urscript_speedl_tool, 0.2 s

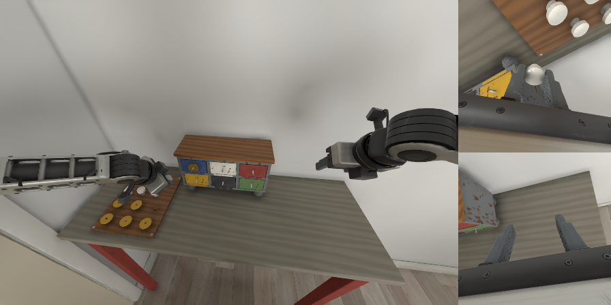R 282 290 306, 7 83 56, 99 0 -11, 62. L -225 424 384, 9 81 57, -65 -39 65, 28. Base. Camera 526, 0 62 79, 100 0 0

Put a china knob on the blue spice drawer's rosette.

speedl(in_tool([0.000, 0.000, 0.000, 0.00, 0.00, 0.00]), a=5) # right
rq_move(110) # right
speedl(in_tool([-0.035, -0.090, -0.075, -0.61, -0.80, -1.05]), a=5) # left
rq_move(206) # left
set_base([0.000, 0.000, 0.00])
